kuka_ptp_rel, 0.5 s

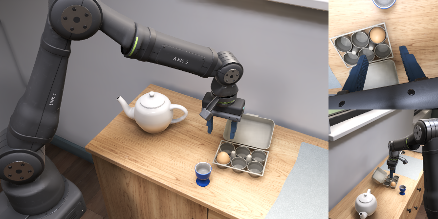R joints 44 35 83 0 62 -53, 417 -387 141, 0 0 -100, -15 99 0, 57. Camera -304 -677 883, 63 43 -65, 52 -85 -5

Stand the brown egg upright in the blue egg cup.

PTP_REL {A1 1.27, A2 2.70, A3 0.14, A4 0.31, A5 -2.88, A6 -1.72}
